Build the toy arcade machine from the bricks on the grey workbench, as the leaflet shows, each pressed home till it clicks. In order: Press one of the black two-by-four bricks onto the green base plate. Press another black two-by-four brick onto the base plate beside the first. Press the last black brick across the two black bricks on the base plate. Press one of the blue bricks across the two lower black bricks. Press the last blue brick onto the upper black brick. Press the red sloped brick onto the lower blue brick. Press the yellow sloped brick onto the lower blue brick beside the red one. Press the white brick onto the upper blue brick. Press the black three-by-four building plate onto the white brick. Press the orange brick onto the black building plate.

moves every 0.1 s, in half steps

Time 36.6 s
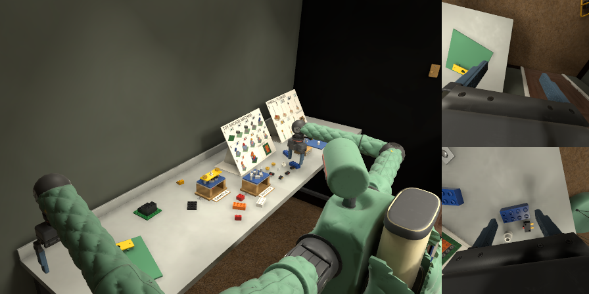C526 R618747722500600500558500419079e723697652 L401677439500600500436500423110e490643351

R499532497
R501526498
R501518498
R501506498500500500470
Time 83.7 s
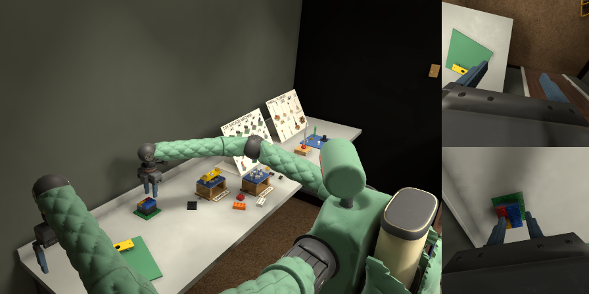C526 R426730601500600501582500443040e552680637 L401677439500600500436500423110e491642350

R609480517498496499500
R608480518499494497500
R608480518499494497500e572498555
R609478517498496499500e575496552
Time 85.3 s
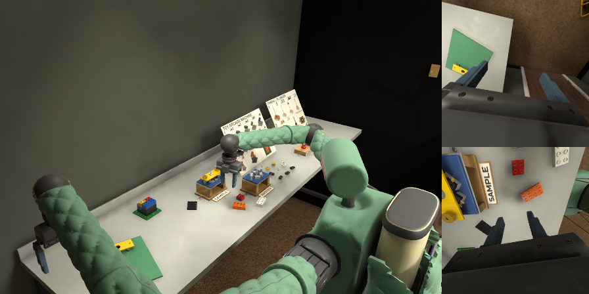C526 R518725616500600500589501454048e630681674 L401677439500600500436500423110e490643351

R600540517500494500500
R603538516500494500500
R603540516
R600540517498496499500
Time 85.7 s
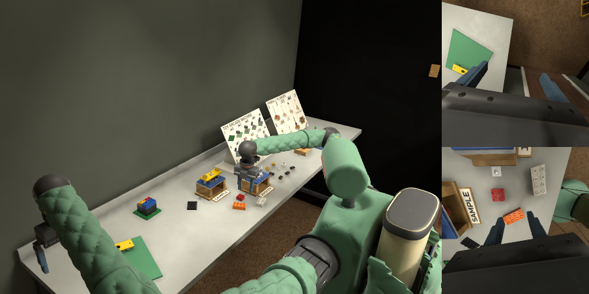C526 R539734619500600500590501457048e652687676 L401677439500600500436500423110e490643351

R592538515
R577534513500496500500
R558532509e552514491
R535526505e531504494
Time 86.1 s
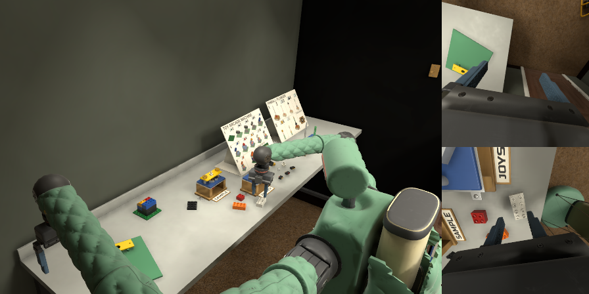C526 R555741622499600500591500460048e670692674 L401677439500600500436500423110e490643351

R519518502e512504497
R510510502
hold
hold
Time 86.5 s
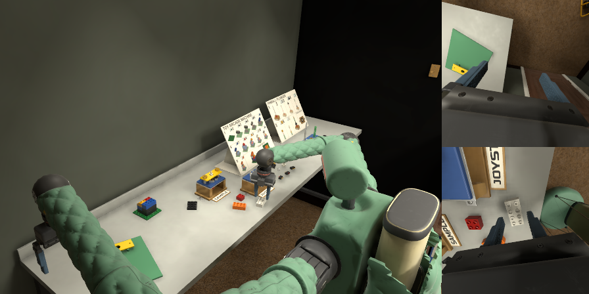C526 R558744622500600500591500460048e673692673 L401677439500600500436500423110e490643351

hold
hold
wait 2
R502500501
hold
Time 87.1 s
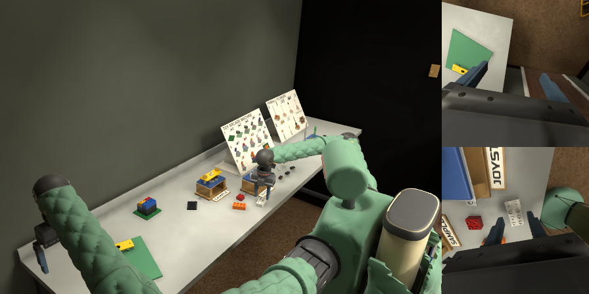C526 R558745622500600500591500460048e673692673 L401677439500600500436500423110e490643351

R500500500
hold
hold
hold
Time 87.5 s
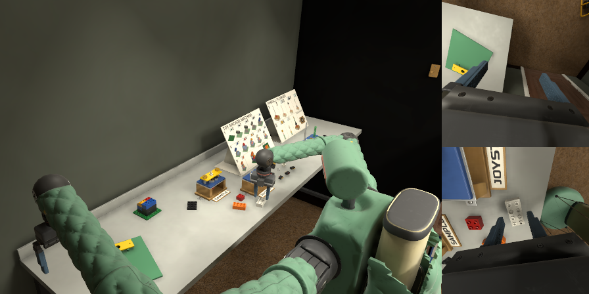C526 R557745622500600500591500460048e673692673 L401677439500600500436500423110e490643351

R504512502
R504526502
R504530500
R502526501
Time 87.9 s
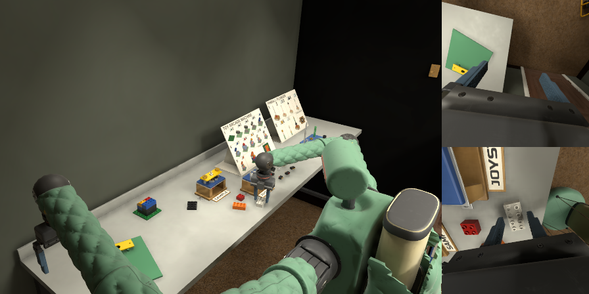C526 R557750622500600500591500460048e673694673 L401677439500600500436500423110e490643351

R502518501
R503508499500500500470
R503502499
R502502501
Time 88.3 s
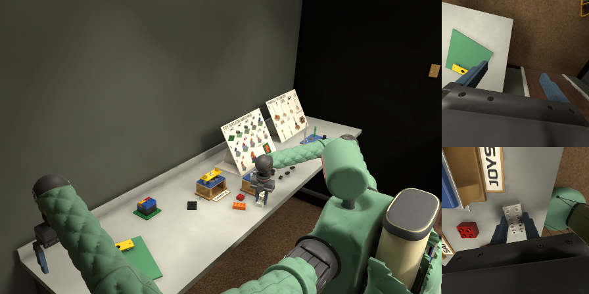C526 R557752622500600500591500460031e673695673 L401677439500600500436500423110e490643351

hold
hold
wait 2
R502476501
R502446501
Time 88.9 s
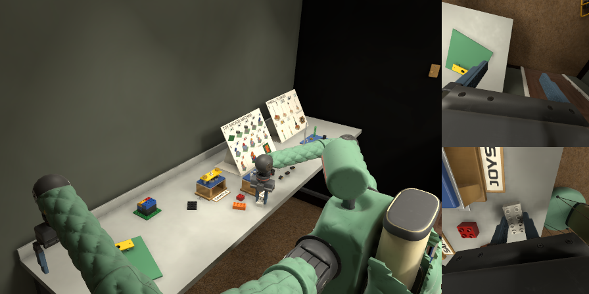C526 R557751622500600500591500460030e673695673 L401677439500600500436500423110e490643351

R503414499
R503396499e491458500
R503386499
R498388499
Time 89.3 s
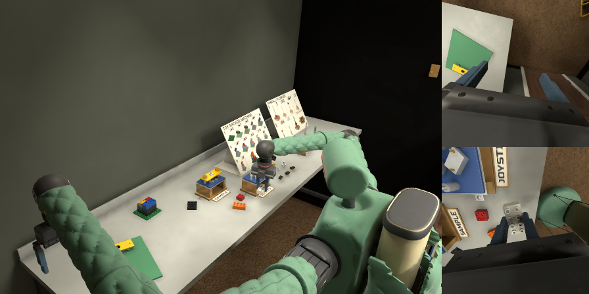C526 R557730622500600500591500460030e672687673 L401677439500600500436500423110e490643351

R476404496
R447422491500502500500
R419452485500504500500e393468508
R401476481500504500500e383470506
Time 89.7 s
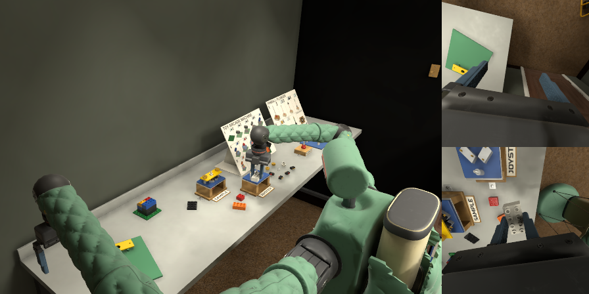C526 R547714620500600500591500458030e659680675 L401677439500600500436500423110e490643351

R395488481500504500500
R393492480500506500500
R393494480
R393496480501504503500e380492487
